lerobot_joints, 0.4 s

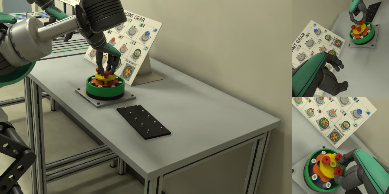R joints 131 36 -123 122 68 -54 81, 475 -46 964, 0 1 -100, 97 23 0, 18, tips 15 31 124, 24 63 125, 6 64 125, -10 42 56, -22 42 51. L joints 122 88 -103 124 101 -62 -7, 431 263 1023, 0 0 -100, -74 67 0, 36, tips 15 -21 125, 24 -72 126, 6 -72 125, -10 -40 66, -21 -39 59. Torso joints 235. Base. Camera -218 -1182 1469, 56 71 -41, 80 -59 7
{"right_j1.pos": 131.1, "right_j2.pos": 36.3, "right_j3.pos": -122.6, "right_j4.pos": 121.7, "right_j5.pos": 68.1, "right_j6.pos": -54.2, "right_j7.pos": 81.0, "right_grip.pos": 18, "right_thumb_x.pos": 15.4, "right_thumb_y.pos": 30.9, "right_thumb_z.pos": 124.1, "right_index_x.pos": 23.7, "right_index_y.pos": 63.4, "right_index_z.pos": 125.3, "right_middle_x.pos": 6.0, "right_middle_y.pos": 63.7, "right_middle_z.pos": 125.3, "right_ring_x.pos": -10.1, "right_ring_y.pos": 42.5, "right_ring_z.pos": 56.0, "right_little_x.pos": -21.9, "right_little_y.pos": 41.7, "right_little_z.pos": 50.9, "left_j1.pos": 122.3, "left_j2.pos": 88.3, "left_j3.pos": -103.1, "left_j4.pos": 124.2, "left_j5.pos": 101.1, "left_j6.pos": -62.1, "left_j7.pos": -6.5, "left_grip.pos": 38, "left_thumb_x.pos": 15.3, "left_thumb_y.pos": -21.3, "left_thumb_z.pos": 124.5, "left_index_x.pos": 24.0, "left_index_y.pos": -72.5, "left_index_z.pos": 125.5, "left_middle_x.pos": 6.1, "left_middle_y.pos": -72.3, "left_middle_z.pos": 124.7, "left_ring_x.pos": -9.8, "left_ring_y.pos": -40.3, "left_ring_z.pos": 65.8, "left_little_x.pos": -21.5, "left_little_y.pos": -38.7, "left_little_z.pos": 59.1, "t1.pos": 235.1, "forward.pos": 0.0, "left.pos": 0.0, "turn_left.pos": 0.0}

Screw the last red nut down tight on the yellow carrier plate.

{"right_j1.pos": 128.7, "right_j2.pos": 17.8, "right_j3.pos": -118.6, "right_j4.pos": 110.0, "right_j5.pos": 81.5, "right_j6.pos": -85.0, "right_j7.pos": 126.5, "right_grip.pos": 3, "right_thumb_x.pos": 17.0, "right_thumb_y.pos": 46.7, "right_thumb_z.pos": 119.1, "right_index_x.pos": 22.2, "right_index_y.pos": 55.4, "right_index_z.pos": 122.8, "right_middle_x.pos": 6.3, "right_middle_y.pos": 55.1, "right_middle_z.pos": 122.2, "right_ring_x.pos": -10.6, "right_ring_y.pos": 42.0, "right_ring_z.pos": 56.1, "right_little_x.pos": -21.3, "right_little_y.pos": 41.3, "right_little_z.pos": 51.3, "left_j1.pos": 122.4, "left_j2.pos": 88.3, "left_j3.pos": -103.0, "left_j4.pos": 124.3, "left_j5.pos": 101.1, "left_j6.pos": -62.2, "left_j7.pos": -6.4, "left_grip.pos": 38, "left_thumb_x.pos": 14.9, "left_thumb_y.pos": -21.6, "left_thumb_z.pos": 124.4, "left_index_x.pos": 24.0, "left_index_y.pos": -72.4, "left_index_z.pos": 125.5, "left_middle_x.pos": 6.1, "left_middle_y.pos": -72.3, "left_middle_z.pos": 124.7, "left_ring_x.pos": -9.8, "left_ring_y.pos": -40.3, "left_ring_z.pos": 65.9, "left_little_x.pos": -21.2, "left_little_y.pos": -38.8, "left_little_z.pos": 59.2, "t1.pos": 234.6, "forward.pos": -0.1, "left.pos": 0.0, "turn_left.pos": 0.0}
